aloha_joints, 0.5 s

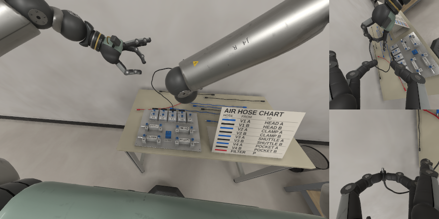R joints 131 3 -124 119 -72 -48 42, 635 -15 1263, 96 6 -26, -27 25 -93, 6, tips 0 -13 130, 23 87 141, 0 10 131, -23 84 143. L joints 115 63 -93 105 -52 37 121, 564 157 1321, 21 -76 -61, -74 29 -61, 29, tips 0 24 145, 23 -103 129, 0 -23 146, -23 -103 129. Torso joints 831. Base. Head 6 49. Camera 134 10 1554, 65 6 -76, 10 -99 0
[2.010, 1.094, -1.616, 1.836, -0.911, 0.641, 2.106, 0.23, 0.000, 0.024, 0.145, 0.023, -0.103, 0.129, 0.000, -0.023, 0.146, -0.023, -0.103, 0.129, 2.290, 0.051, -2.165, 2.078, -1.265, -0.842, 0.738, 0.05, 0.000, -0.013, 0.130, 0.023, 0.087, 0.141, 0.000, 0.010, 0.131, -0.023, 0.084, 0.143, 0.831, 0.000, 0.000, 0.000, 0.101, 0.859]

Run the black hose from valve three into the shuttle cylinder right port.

[2.011, 1.055, -1.614, 1.797, -0.935, 0.657, 2.145, 0.23, 0.000, 0.024, 0.145, 0.023, -0.103, 0.129, 0.000, -0.023, 0.146, -0.023, -0.103, 0.129, 2.290, 0.052, -2.165, 2.080, -1.265, -0.842, 0.739, 0.00, 0.000, 0.003, 0.118, 0.023, 0.087, 0.141, 0.000, -0.015, 0.113, -0.023, 0.089, 0.140, 0.831, 0.000, 0.000, 0.000, 0.102, 0.856]
